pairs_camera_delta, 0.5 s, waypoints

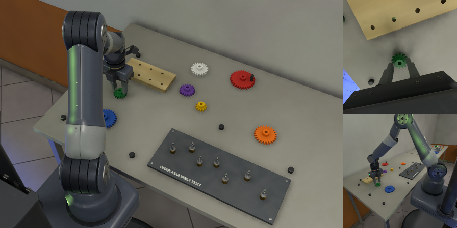R -190 -95 1537, 0 61 79, 87 39 -30, 37. Base. Camera 1177, 0 -62 -78

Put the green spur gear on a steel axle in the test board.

position x=+0 y=+5 z=+6 rotation rx=+0.0 ry=+0.1 rz=+0.3 grip=-5 | base forward=+0 left=+0 turn_left=+0.0
